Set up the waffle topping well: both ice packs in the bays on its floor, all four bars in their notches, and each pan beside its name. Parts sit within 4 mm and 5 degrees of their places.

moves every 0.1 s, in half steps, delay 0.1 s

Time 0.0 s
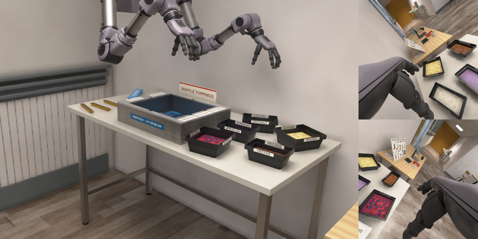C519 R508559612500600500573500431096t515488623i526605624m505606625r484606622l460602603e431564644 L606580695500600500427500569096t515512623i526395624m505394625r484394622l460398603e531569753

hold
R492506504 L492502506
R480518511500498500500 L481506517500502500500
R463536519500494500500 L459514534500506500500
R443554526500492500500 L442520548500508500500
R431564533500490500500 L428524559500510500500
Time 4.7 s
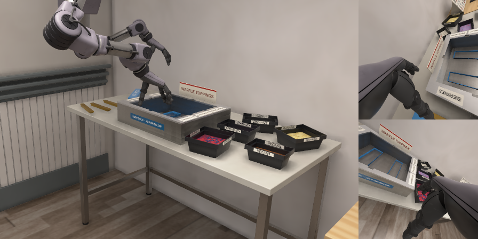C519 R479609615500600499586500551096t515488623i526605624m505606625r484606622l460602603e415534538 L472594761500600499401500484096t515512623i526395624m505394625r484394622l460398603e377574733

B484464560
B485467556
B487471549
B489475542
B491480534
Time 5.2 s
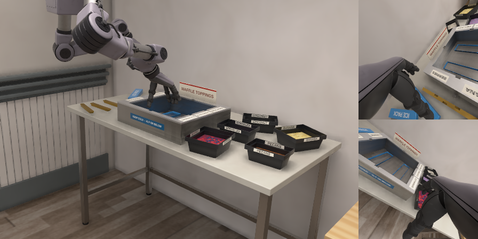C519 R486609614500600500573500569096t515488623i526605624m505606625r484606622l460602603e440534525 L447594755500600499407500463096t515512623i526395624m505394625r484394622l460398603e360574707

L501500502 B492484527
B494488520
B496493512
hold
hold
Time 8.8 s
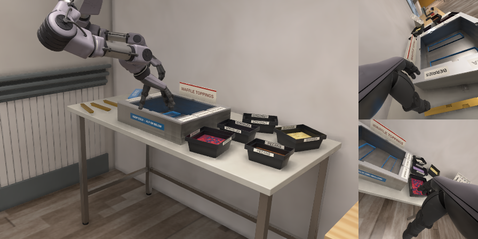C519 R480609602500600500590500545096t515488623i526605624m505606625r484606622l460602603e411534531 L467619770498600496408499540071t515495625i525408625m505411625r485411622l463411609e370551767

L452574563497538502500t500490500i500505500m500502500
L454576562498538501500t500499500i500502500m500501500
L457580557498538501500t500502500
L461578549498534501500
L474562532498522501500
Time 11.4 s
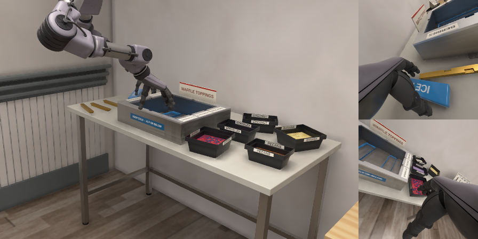C519 R480609602500600500590500545096t515488623i526605624m505606625r484606622l460602603e411534531 L455646791499600491401500510088t515505625i525402625m505402625r485402622l462406607e373554764

L506498501501460502500
L506498501502462499500
L506498501502462499500
L506500501500460500500
L507500502500460500500
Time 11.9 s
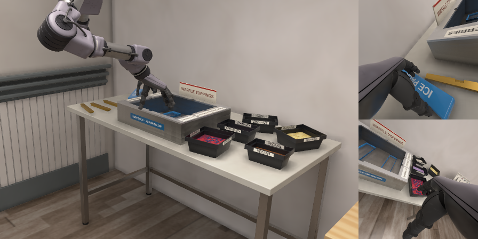C519 R480609602500600500590500545096t515488623i526605624m505606625r484606622l460602603e411534531 L457646792502600492403500475088t515505625i525402625m505402625r485402622l462406607e369558757

L507498502501460502500
L507498502501460502500
L508498501502460499500
L506500501502460499500
L506498501500460500500
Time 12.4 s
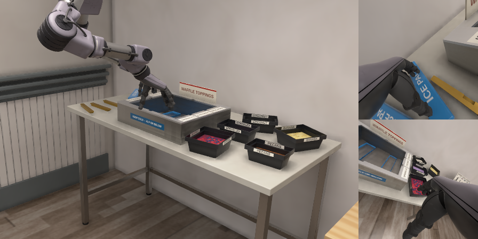C519 R480609602500600500590500545096t515488623i526605624m505606625r484606622l460602603e411534531 L459645792505600493418500442088t515505625i525402625m505402625r485402622l462406607e370563749

L507498502500462500500
L508498504500462500500
L507498502500460500500
L506498501501460502500
L507498500501462502500
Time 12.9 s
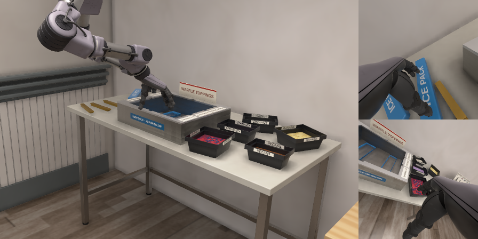C519 R480609602500600500590500545096t515488623i526605624m505606625r484606622l460602603e411534531 L460644793507600495444500417088t515505625i525402625m505402625r485402622l462406607e374567742

L508500501500462500500
L507498502500460500500
L507498502500460500500
L507500502501460502500
L508500501501462502500
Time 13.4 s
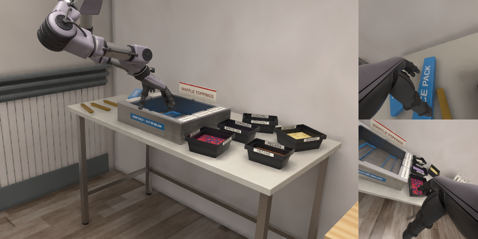C519 R480609602500600500590500545096t515488623i526605624m505606625r484606622l460602603e411534531 L462644794508600498478500403088t515505625i525402625m505402625r485402622l462406607e381571737

L507500500500462500500
L506500501500462500500
L507500502500462500500
L510500503500462500500
L508502501500460503500
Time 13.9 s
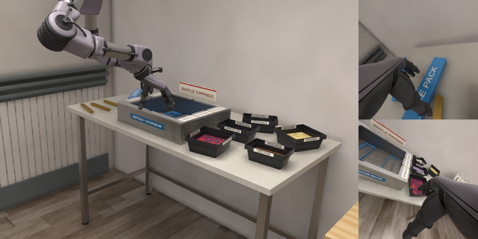C519 R480609602500600500590500545096t515488623i526605624m505606625r484606622l460602603e411534531 L464644794509600501513500401088t515505625i525402625m505402625r485402622l462406607e392573734

L507504500500460503500
L508504501500460500500
L507506502500462500500
L507508502500464500500
L507510502500466500500
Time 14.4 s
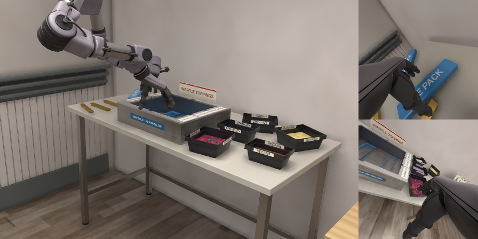C519 R480609602500600500590500545096t515488623i526605624m505606625r484606622l460602603e411534531 L466645795508600504548500412088t515505625i525402625m505402625r485402622l462406607e405573733

L504514502501474502500
L503514500501484502500
L502510499500492500500
hold
hold
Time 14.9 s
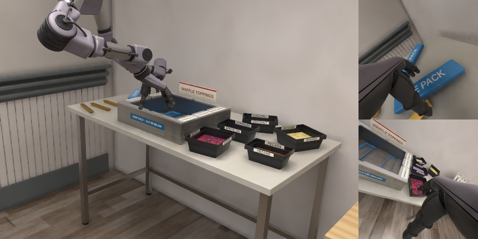C519 R480609602500600500590500545096t515488623i526605624m505606625r484606622l460602603e411534531 L467648795507600505565500424088t515505625i525402625m505402625r485402622l462406607e414572734

hold
hold
L506498505
L512496509498502501500
L513498510
L509502508
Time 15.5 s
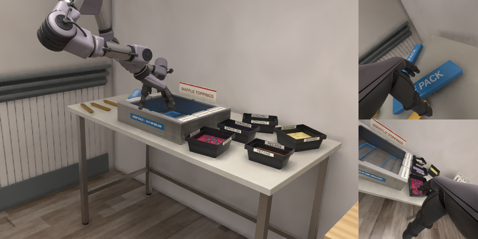C519 R481609602500600500590500545096t515488623i526605624m505606625r484606622l460602603e411534531 L468648796506600505564500423088t515505625i525402625m505402625r485402622l462406607e415571734

hold
hold
hold
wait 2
L500518500502502499500
L499534498t500499500i500502500m500502500r500501500l501503501
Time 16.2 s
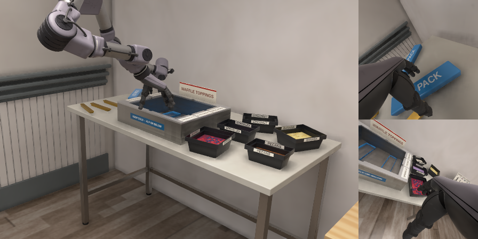C519 R480609602500600500590500545096t515488623i526605624m505606625r484606622l460602603e411534531 L469648797506600505564500423088t515505625i525402625m505402625r485402622l462406607e417571735

L499538498t500496500i500505500m500505500r500505500l501505502
L502534499t500496500m500505500l501505502
L502520499t500496500i500505500m500505500r500505500l501504501
Lt500496500i500500501m500505500r500505500l501505500
Lt500496500i500499500m500505500r500505500l500499500
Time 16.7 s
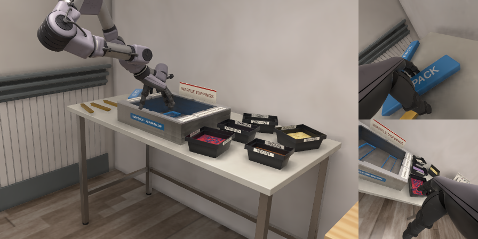C519 R480609602500600500590500545096t515488623i526605624m505606625r484606622l460602603e411534531 L469656797506600505564500423079t515500625i525407625m505407625r485407622l463412609e422569735

Lt500496500m500505500r500505500l499497500
Lt500496500i500498500m500501500r500505500
Lt500496500i500498500r500505500
L500500500t500497500m500499500r500501500
Lt500497500i500499500r500499500
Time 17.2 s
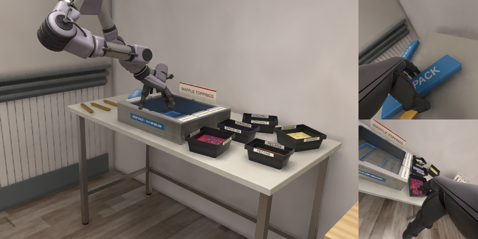C519 R480609602500600500590500545096t515488623i526605624m505606625r484606622l460602603e411534531 L469656797507600505563500423071t515494625i525404626m505411625r486414622l463411609e422569735

Lt500497500
Lt500497500
Lt500497500i500499500
Lt500497500
Lt500497500
Lt500497500
Lt500497500
hold
Lt499498500
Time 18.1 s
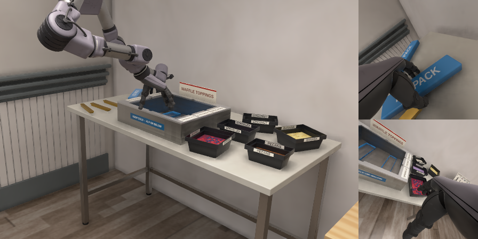C519 R480609602500600500590500545096t515488623i526605624m505606625r484606622l460602603e411534531 L469656797507600505564500423064t515486625i525402626m505411625r486413622l463411609e422569735

Lt499498500
Lt500498500
Lt500498500
Lt500498500
Lt500498500
Lt500498500
Lt500498500
hold
Lt500498500
Lt500498500
hold
Lt500498500
Lt500498500
Lt500498500
Lt500498500
Lt500497500
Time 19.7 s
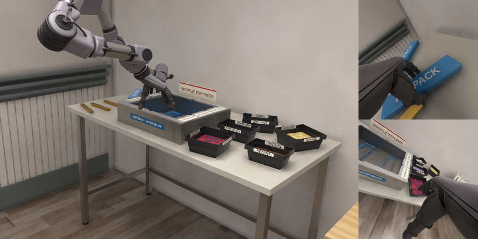C519 R480609602500600500590500545096t515488623i526605624m505606625r484606622l460602603e411534531 L469656797507600505564500423056t515477625i525402626m505411625r486413622l463411609e422569735

Lt500501500r500499500l500501500
Lt501493498i500504501m500503500
Lt501481494i499511501m500506499r500501500
Lt503470490i499517502m500509499r500502500
L500500503500498500500t502476492i499513501l500501501
L499500508500496500500t501493498i499508500m500507500r500502500
L498500514500494500500t500513501i500504499m500503500r500501500l500501500
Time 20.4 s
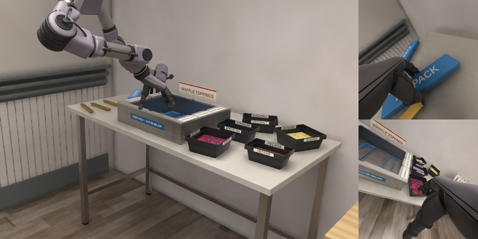C519 R480609602500600500590500545096t515488623i526605624m505606625r484606622l460602603e411534531 L469656797507600505564500423047t516472623i524409627m505411625r486412622l463412609e422569735

L498500514500494500500t500521501i500503499m500502500
L500500510t500520501i500501499l500499500
Lt500512500i500500499
Lt500503500
hold
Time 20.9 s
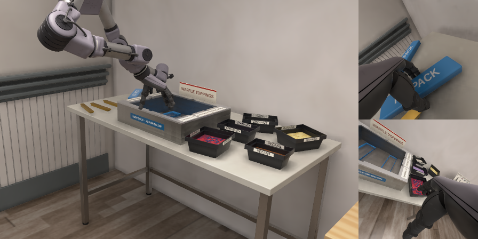C519 R480609602500600500590500545096t515488623i526605624m505606625r484606622l460602603e411534531 L469656800506600506567500425066t515494625i524413626m505413625r486413622l463412609e424568736

hold
Lt500498500i500504500m500503500r500503500l500502500
Lt500496500i499506500m500505500r500505500l501504500
Lm500505500r500505500
Lt500496500i500500501m500505500r500505500l501503500
L500500500t500496500i500499500m500505500r500505500l501504500
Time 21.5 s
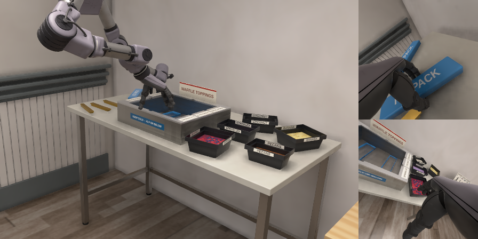C519 R480609602500600500590500545096t515488623i526605624m505606625r484606622l460602603e411534531 L469656800506600506567500425058t515491625i524417625m505418625r486418622l464416610e424568736

Li500499500m500501500r500505500l501504500
Lt500496500i500499500m500499500r500505500l501503500
Lt500496500r500501500l501503500
Lt500496500r500499500l501504500
Li500502500m500502500r500501500l500501500
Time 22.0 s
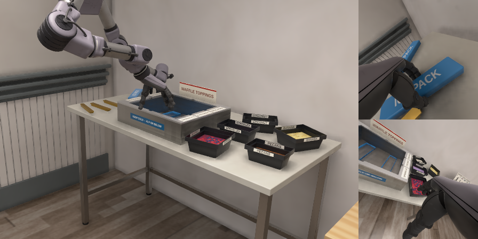C519 R480609602500600500590500545096t515488623i526605624m505606625r484606622l460602603e411534531 L469656800506600506567500425054t515486625i524415626m505419625r486422622l466422610e424568736

Lt501483497i499509499m500505499
Lt502471493i499515498m500509498r500504499
Lt502468491i499515498m500509498r500505499
Lt502467490i499518497m500513497r500506499
Lt502467490l501503500
hold
Ll500501500
L500490500
